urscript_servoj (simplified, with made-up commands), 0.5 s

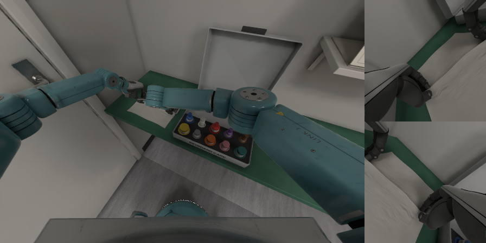R joints 86 -9 -97 62 -138 88 -76, 584 49 13, 1 -1 -100, 89 -46 1, 2, tips 16 40 121, 21 54 123, 4 59 123. L joints 86 37 -90 66 80 -39 3, 677 226 14, 1 -1 -100, -89 46 -1, 3, tips 17 -41 121, 21 -56 123, 4 -62 124. Torso joints 226. Base. Camera 175 -1 490, 59 0 -81, 0 -100 0
right: servoj([1.5079, -0.1522, -1.6879, 1.0813, -2.4135, 1.5281, -1.3224])
right: rq_move(251)
right: set_thumb([0.016, 0.040, 0.121])
right: set_index([0.021, 0.054, 0.123])
right: set_middle([0.004, 0.059, 0.123])
left: servoj([1.5014, 0.6450, -1.5676, 1.1492, 1.4004, -0.6784, 0.0565])
left: rq_move(247)
left: set_thumb([0.017, -0.041, 0.121])
left: set_index([0.021, -0.056, 0.123])
left: set_middle([0.004, -0.062, 0.124])
set_torso([0.226])
set_base([0.000, 0.000, 0.0000])

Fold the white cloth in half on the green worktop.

right: servoj([1.5056, -0.1564, -1.6903, 1.0717, -2.4138, 1.5231, -1.3242])
right: rq_move(227)
right: set_thumb([0.016, 0.031, 0.124])
right: set_index([0.021, 0.055, 0.124])
right: set_middle([0.004, 0.059, 0.125])
left: servoj([1.4977, 0.6411, -1.5678, 1.1406, 1.4046, -0.6810, 0.0509])
left: rq_move(228)
left: set_thumb([0.015, -0.033, 0.124])
left: set_index([0.021, -0.057, 0.125])
left: set_middle([0.004, -0.059, 0.125])
set_base([0.000, 0.000, 0.0003])
